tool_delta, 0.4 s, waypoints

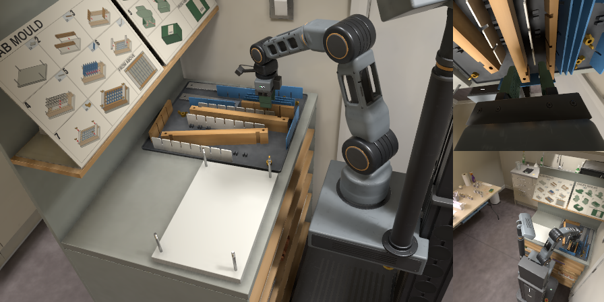R 51 858 1195, 1 100 0, 34 0 94, 36. Base. Camera 968, -7 67 74, 99 10 0

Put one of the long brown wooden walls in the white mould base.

R606477530500501499500
